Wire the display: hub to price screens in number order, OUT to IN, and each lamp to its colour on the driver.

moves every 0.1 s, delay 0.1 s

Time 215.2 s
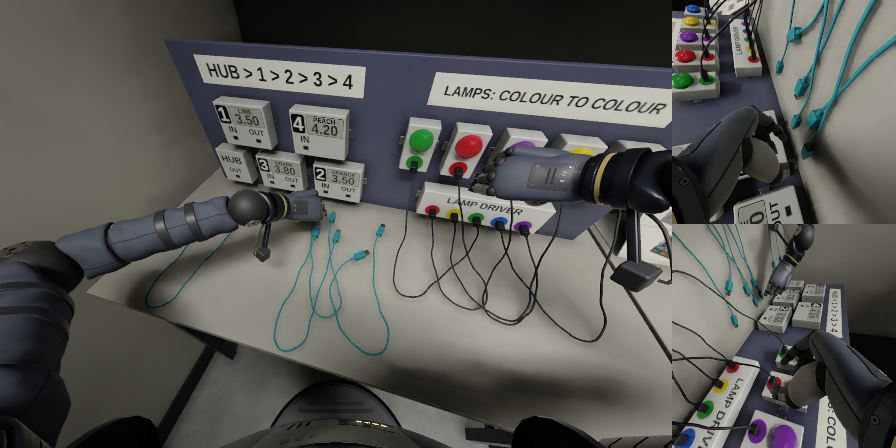C548 R569566327519567572403500526018t515524624i515570625m506543574r490541566l479539559e638551234 L481615362500566575400500501018t515476624i515430625m506457574r490460566l478461560e387575290 E500548

hold
hold
L500500500
L501503502499500500500
L501508505
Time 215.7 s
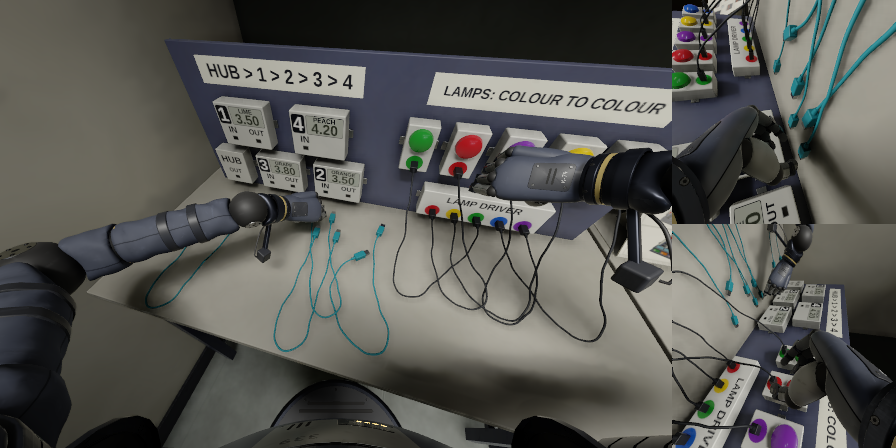C548 R569566327519567572403500526018t515524624i515570625m506543574r490541566l479539559e638551234 L481615362500566575400500501018t515476624i515430625m506457574r490460566l478461560e388576290 E500548

L501511506
L500513505t500497500i500503500e503502502
L499513504t500496500i500504500
L500511502
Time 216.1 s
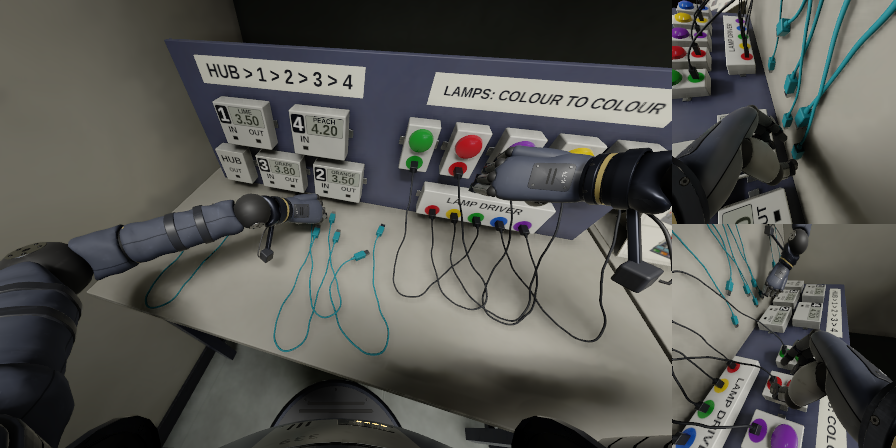C548 R569566327519567572403500526018t515524624i515570625m506543574r490541566l479539559e638551234 L481620365500567574400500501017t515476624i515430625m506457574r490460566l478461560e389577291 E500548

L500507500t500497500i500504500
Lt500497500i500504500
Li500504500
Lt500497500i500504500
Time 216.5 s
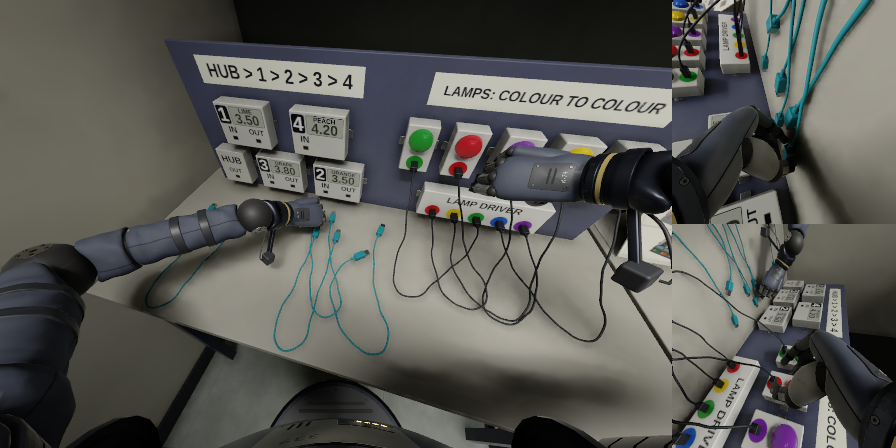C548 R569566327519567572403500526018t515524624i515570625m506543574r490541566l479539559e638551234 L481623365500567574400500501011t515471624i515435625m506457574r490460566l478461560e390578291 E500548

Lt500497500i500504500
Lt500497500i500504500
Lt500497500i501505500
Li500503499
